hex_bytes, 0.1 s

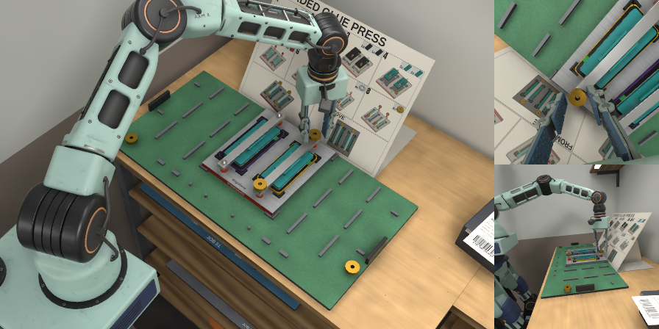R 168 1061 946, 2 100 0, -96 2 -27, 38. Base. Camera 1137, 1 78 62, 100 -1 0

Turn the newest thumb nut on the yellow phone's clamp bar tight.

7FD7FA7FE800800800B8D800800800
